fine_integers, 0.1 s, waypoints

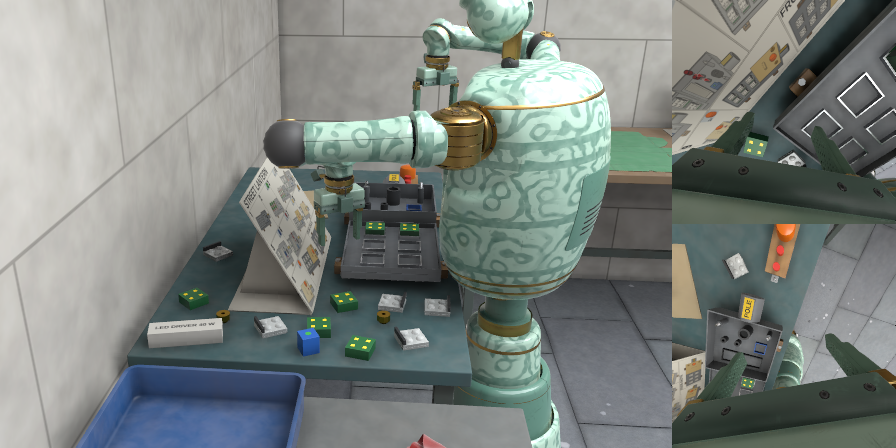R 419 -398 309, 1 0 -100, -50 -87 -1, 110. L 365 164 117, -1 0 -100, -51 -86 0, 80. Base. Camera -506 1415 792, 53 -75 -39, -82 -58 0
41942,-39826,30889,-30296,8107,-126,11000,36543,16391,11726,30276,-8294,-98,7997,0,0,0

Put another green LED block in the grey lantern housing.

41978,-39858,30863,-30330,8087,-143,11000,35125,20415,11790,30300,-8224,-100,7997,28,-21,7
